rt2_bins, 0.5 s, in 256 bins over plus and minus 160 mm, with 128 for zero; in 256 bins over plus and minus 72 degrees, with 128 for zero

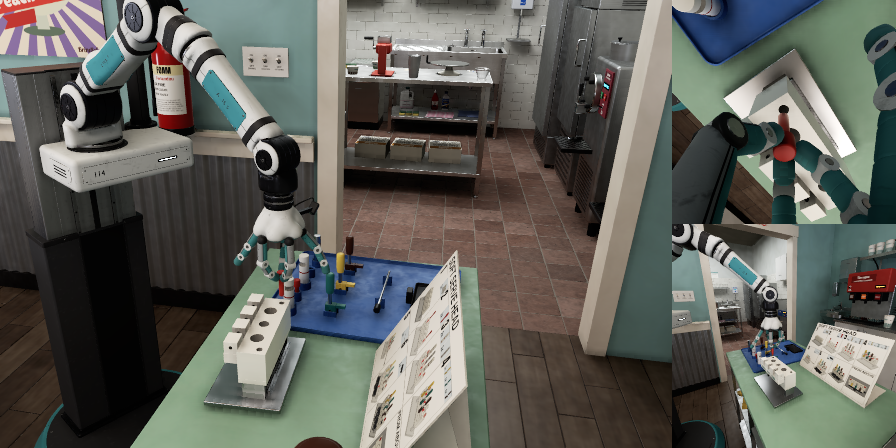R 670 83 193, 0 0 -100, 61 -80 0, 12, tips 0 -14 146, 90 -29 145, 9 12 146, -8 11 146, -100 -32 140. Camera 1489 -605 756, -64 66 -39, 72 70 1

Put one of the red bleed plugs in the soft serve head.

0 128 129 119 127 127 127 255 128 128 128 128 128 128 128 128 128 128 128 128 128 128 128
